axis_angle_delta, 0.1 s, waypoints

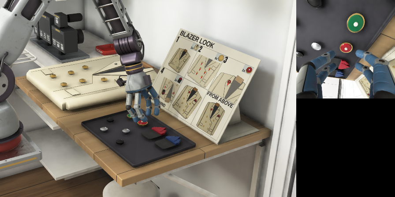R 780 -65 49, 10 -33 -94, 94 34 -2, 49, tips 18 -32 146, 18 33 147, -18 32 146, -18 -32 146. Camera -33 -1248 744, 52 75 -40, 83 -56 3

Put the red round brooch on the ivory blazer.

position: 0.1 0.2 -2.4; gripper: 3.4; thumb: 0.0 0.8 0.0; index: 0.0 -0.7 -0.1; middle: 0.0 -0.8 0.0; ring: 0.0 0.7 0.0
